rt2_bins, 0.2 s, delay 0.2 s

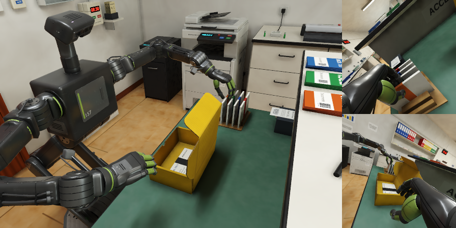R 461 -234 957, -11 51 -85, 44 79 42, 47, tips 15 16 124, 21 78 126, 4 78 125, -13 78 122, -27 81 109. L 552 395 921, 29 -3 -96, -95 7 -29, 17, tips 15 -31 124, 21 -63 125, 4 -63 125, -12 -63 122, -27 -65 109. Base. Camera 798 -637 1460, -40 75 -52, 89 44 -5

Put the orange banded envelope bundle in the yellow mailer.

0 128 128 128 128 128 128 128 128 128 128 128 128 128 128 128 128 128 128 128 128 128 128 129 128 127 128 128 122 236 128 122 126 128 129 127 128 128 128 128 129 128 128 129 128 128 128 128
